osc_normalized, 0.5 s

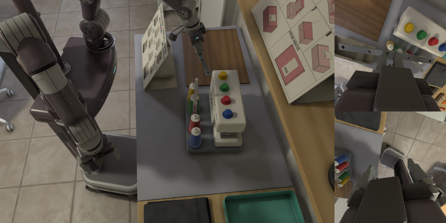R 247 -363 373, 0 0 -100, -77 -64 0, 94. L 500 206 386, 23 12 -97, 43 -91 -1, 21. Base. Camera 569 -677 1226, -14 53 -83, 98 18 -5

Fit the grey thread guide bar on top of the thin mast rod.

[-0.001, -0.002, -0.001, 0.000, 0.000, 0.000, -1.00, 0.060, -0.700, 0.166, -0.002, -0.006, -0.320, 0.81, 0.000, 0.000, 0.000]
